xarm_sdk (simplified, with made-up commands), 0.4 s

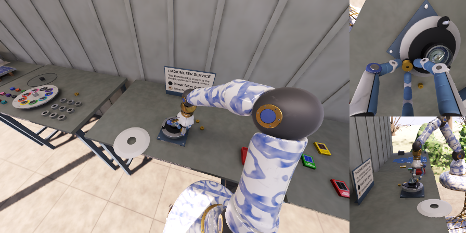R 433 250 93, 5 10 -99, 98 19 7, 30, tips 0 -23 147, 20 12 147, -20 11 146. Base. Head 17 48. Camera 16 174 673, 64 19 -74, 29 -96 0
arm.set_servo_cartesian([433.5, 249.8, 92.7, 175.8, -5.0, 101.6])
arm.set_gripper_position(180)
arm.move_thumb(0.0, -23.2, 146.5)
arm.move_index(19.9, 11.5, 146.7)
arm.move_middle(-20.0, 11.5, 146.4)
base.move(0.0, 0.0, 0.0)
head.move(16.6, 48.1)

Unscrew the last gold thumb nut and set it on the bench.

arm.set_servo_cartesian([433.2, 249.9, 90.6, 182.1, -6.3, 45.8])
arm.set_gripper_position(182)
arm.move_thumb(0.0, -23.3, 146.5)
arm.move_index(19.7, 11.5, 146.7)
arm.move_middle(-20.2, 11.7, 146.4)
head.move(16.5, 48.1)
